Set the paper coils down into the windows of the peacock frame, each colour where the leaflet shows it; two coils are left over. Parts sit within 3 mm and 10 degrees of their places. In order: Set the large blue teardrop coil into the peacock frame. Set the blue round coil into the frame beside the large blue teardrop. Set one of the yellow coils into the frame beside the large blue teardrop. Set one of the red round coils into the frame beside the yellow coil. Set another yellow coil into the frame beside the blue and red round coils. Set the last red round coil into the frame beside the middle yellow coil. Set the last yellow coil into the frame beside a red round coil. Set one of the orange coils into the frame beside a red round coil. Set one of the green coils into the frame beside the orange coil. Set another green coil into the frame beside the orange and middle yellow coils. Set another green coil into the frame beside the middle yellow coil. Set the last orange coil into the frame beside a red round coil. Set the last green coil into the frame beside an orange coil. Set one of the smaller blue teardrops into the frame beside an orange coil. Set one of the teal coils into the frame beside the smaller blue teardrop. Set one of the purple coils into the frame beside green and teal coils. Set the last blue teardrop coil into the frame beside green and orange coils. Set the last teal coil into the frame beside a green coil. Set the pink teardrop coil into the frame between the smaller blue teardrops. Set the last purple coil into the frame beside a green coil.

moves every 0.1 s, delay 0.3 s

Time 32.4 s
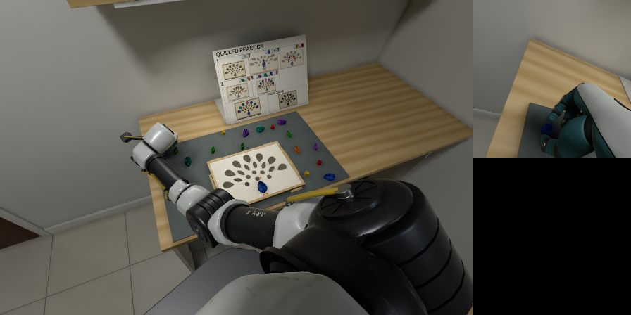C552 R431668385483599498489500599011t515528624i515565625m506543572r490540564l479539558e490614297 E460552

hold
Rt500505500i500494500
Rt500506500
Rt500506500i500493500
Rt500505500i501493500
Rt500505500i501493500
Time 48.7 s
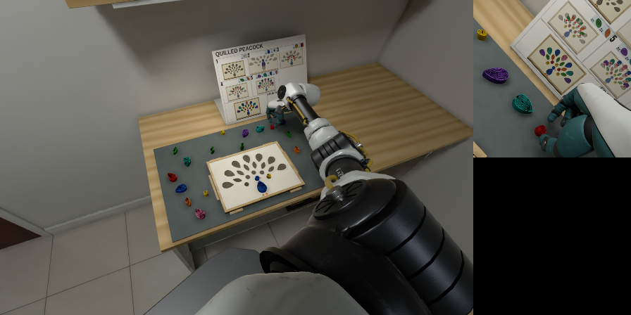C552 R540665422500600500441500580011t515528624i516565625m506544574r490540566l479539560e558600325 E460552

hold
hold
R500498497
hold
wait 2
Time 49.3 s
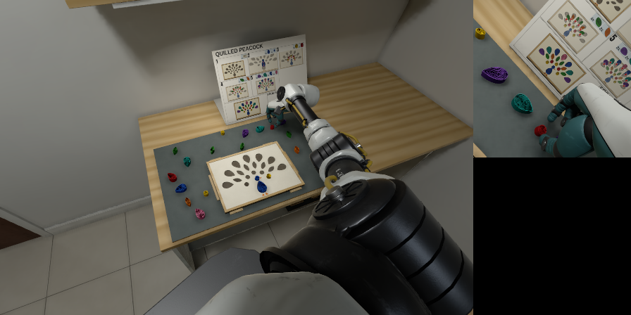C552 R540665423500600500441500581011t515528624i516565625m506544574r490540566l479539560e558600325 E460552

R499498498t500498500i500502500
R498499497
R498504497
R499508497i499501500
R499507498
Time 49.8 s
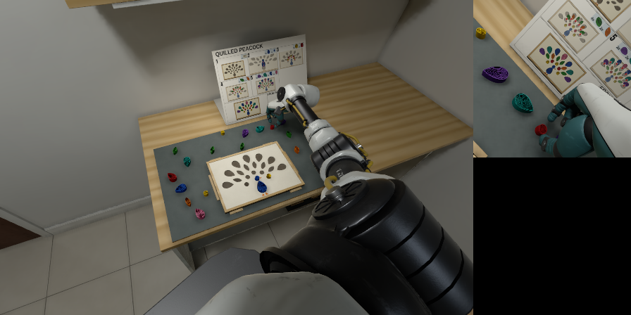C552 R540665422500600500441500581013t515527624i516566625m506544574r490540566l479539560e558600325 E460552

R500503498
R500500499
hold
R499498498
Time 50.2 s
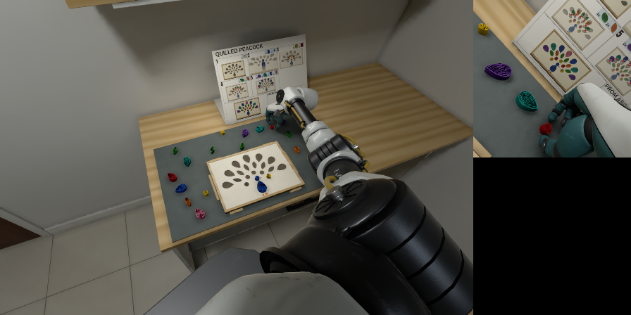C552 R540668422500600500441500581014t515527624i515567625m506544574r490540566l479539560e556601325 E460552

hold
hold
Rt500504500i500496500
hold
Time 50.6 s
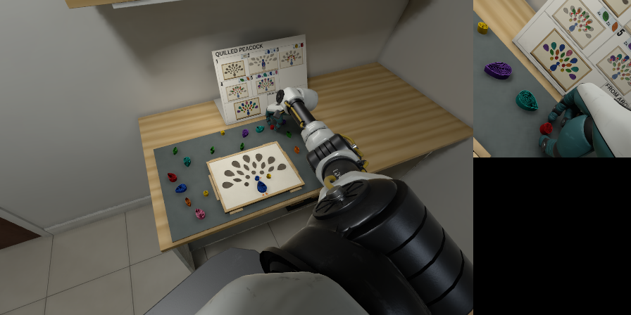C552 R540668422500600500441500581014t515527624i515567625m506544574r490540566l479539560e556601325 E460552

Ri500496500
Rt500503500i501496500
Rt500503500i501496500
Ri501496500
Rt500503500i500496500
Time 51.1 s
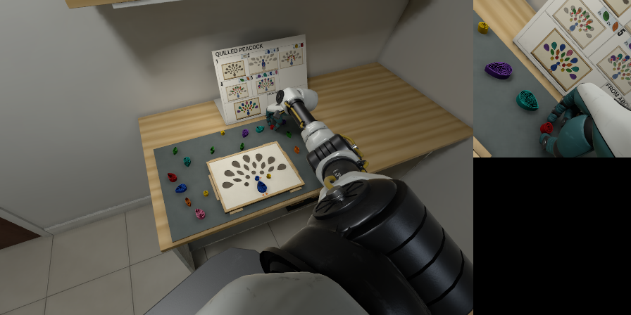C552 R540668422500600500441500581008t515530624i515563625m506544574r490540566l479539560e556601325 E460552

Rt500502499i500497499m500500499
Rt500503499i500497499m500500497r500500498l500500498
Rt500505499i500495499r500500497l501500497
R499493498m500500497
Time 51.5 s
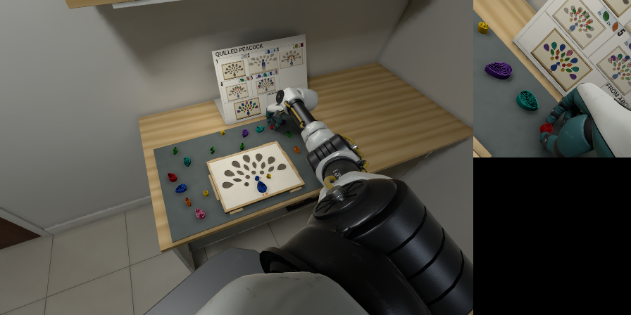C552 R540668422500600500441500581005t515532624i516560626m506544574r490540566l479539560e556601325 E460552

R499485498m500500497r500500497l501501498
R499478495500501500500m500500497r500501498
R499475488500503500500
R495478476500505500500
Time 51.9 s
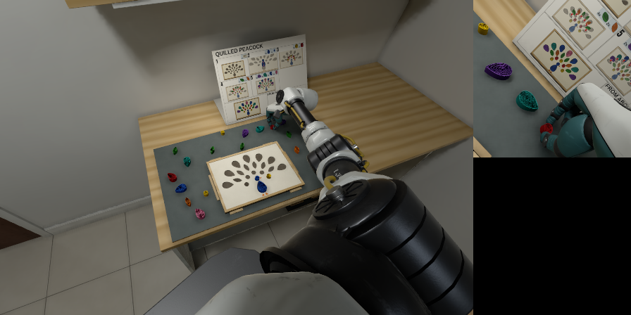C552 R540667422500600500441500581004t515532624i516560626m506544570r490540563l479539557e557601325 E460552

R492485465500508500500
R489491456500510500500
R487494449500513500500
R484495444499514501500
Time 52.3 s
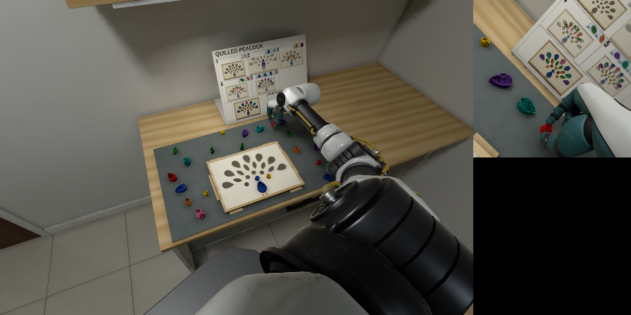C552 R538659414501600501447500585004t515532624i516559626m507544569r490541562l479540556e571600317 E460552

R482496439499515501500
R482497437499516501500
R483499437499516501500
R484500440500515500500
